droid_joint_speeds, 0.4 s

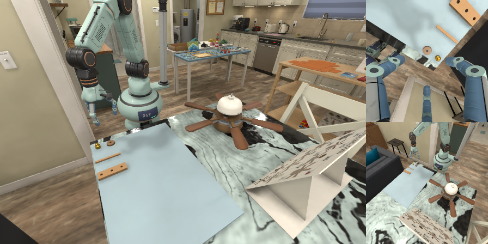R joints 44 12 110 7 53 39, 308 -298 173, 0 0 -100, 6 -100 0, 91, tips 0 -58 147, 44 26 147, -44 25 147. Torso joints 282. Base. Camera 1037 -311 574, -70 43 -57, 53 85 0

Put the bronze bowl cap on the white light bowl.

[-0.05, 0.33, 0.20, 0.06, -0.54, -0.05, 0.59, 0.000, 0.030, 0.000, -0.032, -0.018, 0.000, 0.031, -0.018, 0.000, 0.000, 0.000, 0.000, 0.000]
